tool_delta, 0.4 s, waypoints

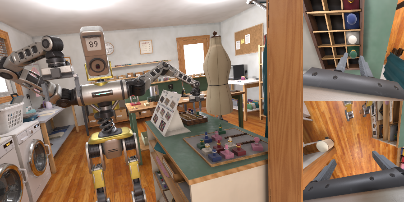R -376 62 726, 0 100 0, 97 0 23, 110. L 328 358 1387, 1 100 0, 100 -1 -4, 34. Base. Camera 447, -2 17 98, 99 12 0

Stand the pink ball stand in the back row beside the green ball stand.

R500500500 L499500457500500500500
